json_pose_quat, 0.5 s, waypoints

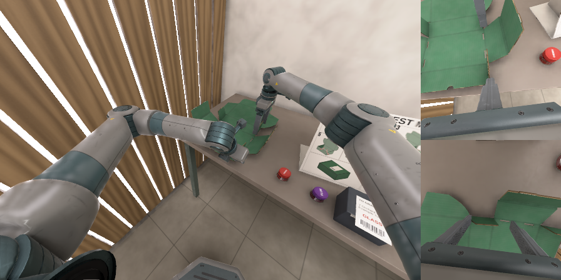R 793 -101 69, 1 -1 -100, -91 40 -1, 106. L 558 3 52, 49 -21 -85, -40 -92 0, 0. Base. Head 13 42. Camera 137 19 527, 72 17 -67, 23 -97 0
{"right": {"position": [0.793, -0.101, 0.069], "rotation": [0.003, -0.546, 0.838, -0.006], "gripper": 0.106}, "left": {"position": [0.558, 0.003, 0.052], "rotation": [0.057, 0.941, -0.196, 0.271], "gripper": 0.000}, "base": [0.000, 0.000, 0.000], "head": [0.228, 0.734]}

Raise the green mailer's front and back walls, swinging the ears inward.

{"right": {"position": [0.768, -0.087, 0.093], "rotation": [0.002, -0.549, 0.836, -0.002], "gripper": 0.080}, "left": {"position": [0.595, -0.010, 0.077], "rotation": [0.075, 0.912, -0.191, 0.356]}}
